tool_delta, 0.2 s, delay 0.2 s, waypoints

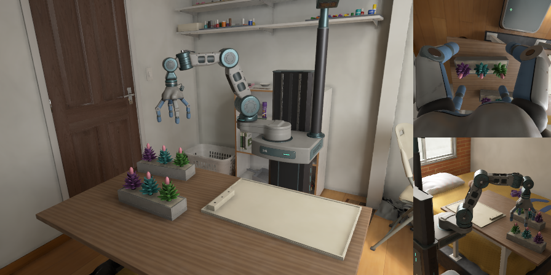R -181 338 1449, 0 100 0, 31 0 -95, 130, tips 0 -74 158, 75 0 157, 0 75 157, -74 0 158. Base. Camera 601, -1 30 95, 100 4 0

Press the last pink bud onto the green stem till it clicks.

R500495497501500499500t500500500i500500500m500500500r500500500 B500500499
